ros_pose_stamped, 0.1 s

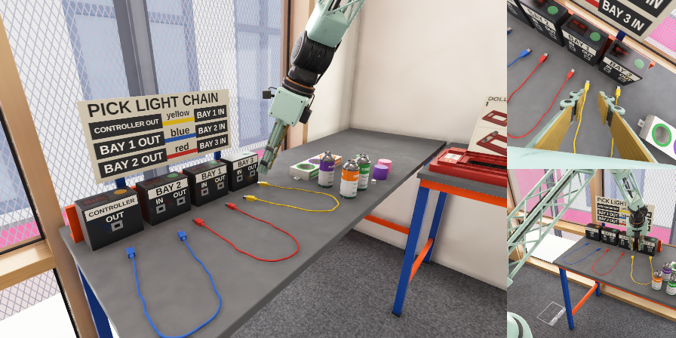R 1017 -99 129, 36 12 -93, 42 -91 5, 35. Camera 485 485 410, 66 -66 -35, -71 -71 -2
pose: {position: {x: 1.0166, y: -0.0990, z: 0.1294}, orientation: {x: -0.958, y: -0.216, z: -0.190, w: 0.017}}
gripper: {position: 0.0355}

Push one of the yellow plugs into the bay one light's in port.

pose: {position: {x: 1.0351, y: -0.0802, z: 0.0984}, orientation: {x: -0.957, y: -0.199, z: -0.209, w: 0.036}}
